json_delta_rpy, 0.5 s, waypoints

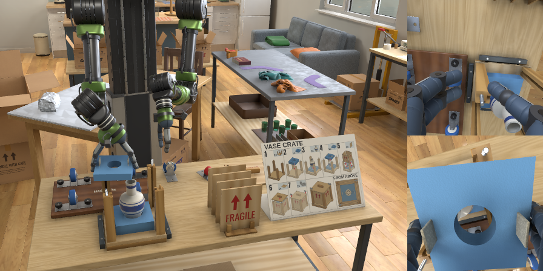R 558 -275 280, 0 -1 -100, -34 -94 0, 124, tips 0 -72 147, 12 69 148, -12 68 148. L 477 -60 277, -1 -1 -100, 98 -18 -1, 31, tips 0 24 145, 12 -24 147, -12 -23 147. Base. Camera 1832 -564 952, -82 40 -40, 43 90 2

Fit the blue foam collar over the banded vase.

{"right": {"position": {"x": -2.8, "y": 54.8, "z": -8.8}, "rotation": {"roll": 0.1, "pitch": 0.1, "yaw": 9.7}, "grip": 0.86, "thumb": {"thumb_x": 0.0, "thumb_y": 1.7, "thumb_z": 0.2}, "index": {"index_x": 0.0, "index_y": -1.8, "index_z": 0.2}, "middle": {"middle_x": 0.0, "middle_y": -1.5, "middle_z": 0.4}}, "left": {"position": {"x": 0.0, "y": 0.2, "z": 0.0}, "thumb": {"thumb_x": 0.0, "thumb_y": 0.3, "thumb_z": 0.1}, "index": {"index_x": 0.0, "index_y": 0.2, "index_z": -0.7}, "middle": {"middle_x": 0.0, "middle_y": -0.1, "middle_z": 0.3}}}
